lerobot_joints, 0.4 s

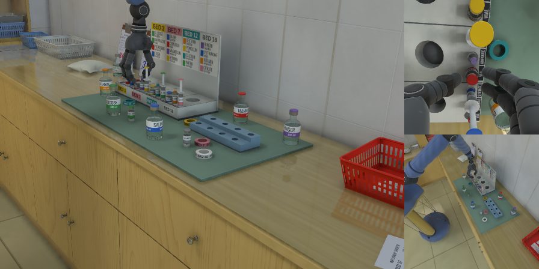R joints -35 134 -2 107 -40 24 -6, 637 -610 100, -5 2 -100, -74 68 5, 33, tips 0 -28 177, 15 26 178, -15 28 178. Torso joints 662. Base. Camera -1157 -1157 544, 93 14 -34, 17 -99 4
{"j1.pos": -35.0, "j2.pos": 133.8, "j3.pos": -1.5, "j4.pos": 107.3, "j5.pos": -39.6, "j6.pos": 24.0, "j7.pos": -6.3, "grip.pos": 21, "thumb_x.pos": 0.0, "thumb_y.pos": -27.8, "thumb_z.pos": 176.9, "index_x.pos": 15.2, "index_y.pos": 26.3, "index_z.pos": 178.4, "middle_x.pos": -15.2, "middle_y.pos": 28.2, "middle_z.pos": 178.0, "t1.pos": 661.8, "forward.pos": 0.0, "left.pos": 0.0, "turn_left.pos": 0.0}

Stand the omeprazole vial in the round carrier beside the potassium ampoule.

{"j1.pos": -22.6, "j2.pos": 134.0, "j3.pos": -7.2, "j4.pos": 116.3, "j5.pos": -41.1, "j6.pos": 21.7, "j7.pos": 0.6, "grip.pos": 26, "thumb_x.pos": 0.0, "thumb_y.pos": -31.4, "thumb_z.pos": 176.8, "index_x.pos": 15.2, "index_y.pos": 30.5, "index_z.pos": 178.4, "middle_x.pos": -15.2, "middle_y.pos": 30.2, "middle_z.pos": 178.0, "t1.pos": 661.1, "forward.pos": 0.0, "left.pos": 0.0, "turn_left.pos": 0.0}
